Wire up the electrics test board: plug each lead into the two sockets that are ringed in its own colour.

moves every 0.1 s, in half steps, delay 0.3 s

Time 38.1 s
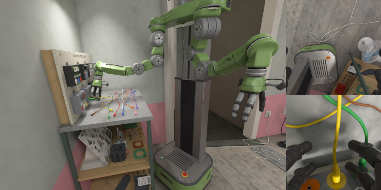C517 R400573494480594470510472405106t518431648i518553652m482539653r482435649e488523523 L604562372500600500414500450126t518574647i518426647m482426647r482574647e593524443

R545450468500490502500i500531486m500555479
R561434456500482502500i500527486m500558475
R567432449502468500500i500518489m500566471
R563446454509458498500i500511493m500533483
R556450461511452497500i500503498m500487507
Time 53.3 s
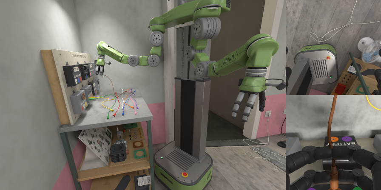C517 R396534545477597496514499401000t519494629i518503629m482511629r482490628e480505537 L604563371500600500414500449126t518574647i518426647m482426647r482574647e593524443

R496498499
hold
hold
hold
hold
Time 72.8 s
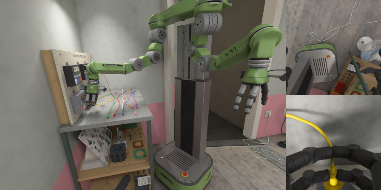C517 R406573455476597497513500401000t518494630i518503630m482510630r482488629e486514499 L605555371500600501414500449126t518574647i518426647m482426647r482574647e593516443

R502496500t500488502i500516502m500512502r500490502
R512488503t500496500i500506501m500506501r500495501
R523476506t500500499m500501500r500499500
R543470509i500499500r500501500
R557466510t500501500e540516514
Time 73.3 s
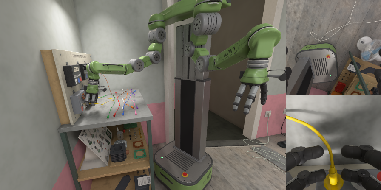C517 R407572455476597497513500401028t518478631i518522630m482522631r482478630e486514500 L604555371500600501414500449126t518574647i518426647m482426647r482574647e593516443

R567468511
R571474512
R565478512
R553484509
R530490505
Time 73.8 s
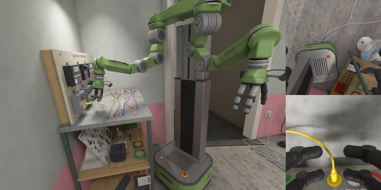C517 R422564457475597496513500401026t518479631i518521631m482521630r482479630e498518505 L605555371500600501414500449126t518574647i518426647m482426647r482574647e593516443

hold
hold
hold
R501502502
Re500498500 L501492502e500494500
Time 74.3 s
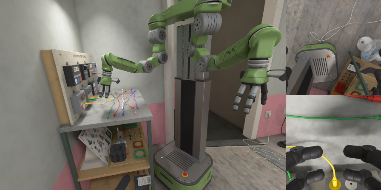C517 R429561458475597497513500401026t518479631i518521631m482521630r482479630e503518507 L605555371500600501414500449126t518574647i518426647m482426647r482574647e593516443

Re500492500 L501484502e500484500
Re502486500 L501478502e500480500
R501498502e502486500 L501480502e500482500
Re500492500 L500486502e500488500
hold
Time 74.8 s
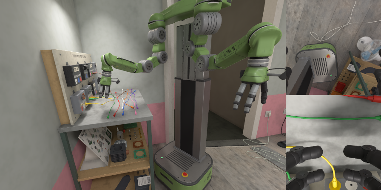C517 R429562458476597497513500401026t518479631i518521631m482521630r482479630e503517507 L605552371500600501414500449126t518574647i518426647m482426647r482574647e593513443

hold
R502498500
hold
hold
R505504495502484499500
R509510488505468497500
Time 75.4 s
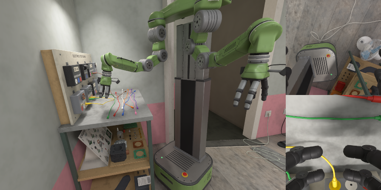C517 R429562458476597497513500401026t518479631i518521631m482521630r482479630e504516507 L604550371500600501414500449126t518574647i518426647m482426647r482574647e593512443

R510514484505456495500
R511516480508450494500
R512518478508446494500
R512516478508446494500
R512518478506446493500
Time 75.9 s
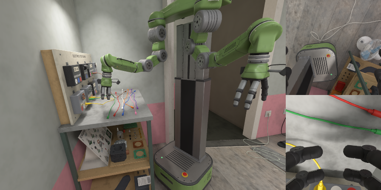C517 R431565455481598495542504410026t518479631i518521631m482521630r482479630e502516506 L604550371500600501414500449126t518574647i518426647m482426647r482574647e593512443

R510516478506446493500
R510516476508444494500
R508516475508444494500
R508518475508446494500
R509518473506446493500
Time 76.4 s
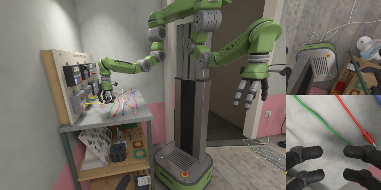C517 R434571447491599495585505448026t518479631i518521631m482521630r482479630e499516501 L604550371500600500414500449126t518574647i518426647m482426647r482574647e593512443

R509518473506446493500
R507516473505448495500
R506514475505456495500
R508512477505464497500
R505508487502480499500
